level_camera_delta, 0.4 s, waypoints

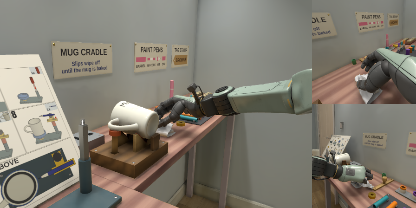R 17 254 812, -77 63 7, -7 -20 98, 43, tips 20 25 149, 31 87 150, 8 87 150, -13 48 79. Base. Camera 299, 1 23 97, 100 -3 0

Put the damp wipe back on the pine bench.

R524450488500500501516t500491500i500508500m500509500r500500500 B500500500
